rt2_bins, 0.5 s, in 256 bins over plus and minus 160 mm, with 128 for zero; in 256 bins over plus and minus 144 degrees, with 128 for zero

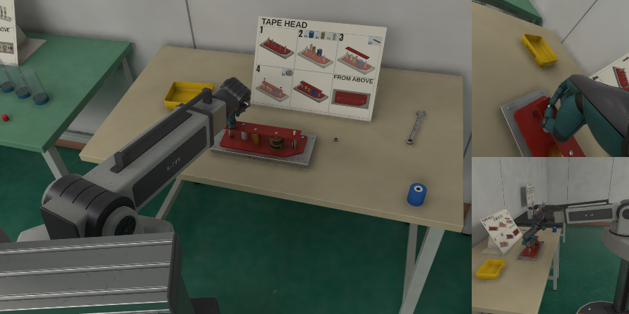R 603 -245 81, -2 0 -100, 99 15 -1, 0, tips 18 36 104, 19 57 103, 7 33 71, -8 29 65, -17 31 57. Base. Camera -508 -346 1058, 70 6 -71, -1 -100 -10

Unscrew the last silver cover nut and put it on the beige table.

0 131 130 129 128 127 182 255 128 128 128 128 128 128 128 128 128 128 128 128 128 128 128 128 128 128
